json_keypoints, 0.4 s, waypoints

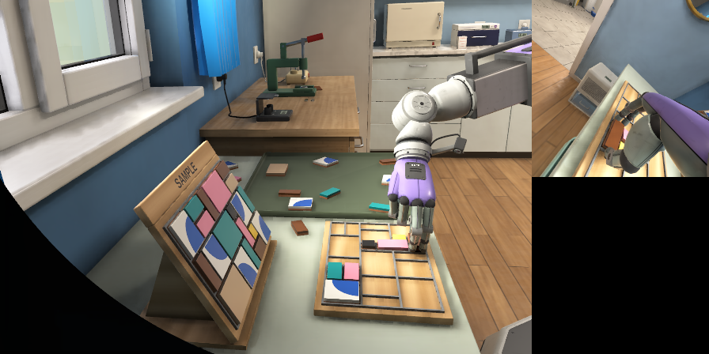R 589 319 814, 6 3 -100, 11 99 4, 47, tips 14 15 122, 24 77 123, 7 77 123, -8 29 64, -17 31 56. Base. Camera 777 1093 1205, 9 -94 -33, -100 -8 -4
{"arm": {"points": [581.4, 315.6, 933.6, 585.0, 286.0, 812.7, 592.2, 352.1, 815.1], "thumb": [14.5, 15.2, 122.1], "index": [24.1, 76.6, 123.0], "middle": [6.5, 77.0, 123.1], "ring": [-7.6, 28.8, 64.5], "little": [-16.7, 31.2, 56.5]}, "base": [0.0, 0.0, 0.000]}

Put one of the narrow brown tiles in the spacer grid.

{"arm": {"points": [591.5, 319.4, 930.7, 586.1, 293.1, 810.9, 591.7, 344.7, 810.6], "thumb": [15.5, 28.3, 120.1], "index": [22.9, 70.4, 123.1], "middle": [5.7, 70.0, 121.2], "ring": [-7.8, 29.1, 63.3], "little": [-16.2, 31.2, 57.0]}, "base": [-0.1, -0.2, 0.000]}
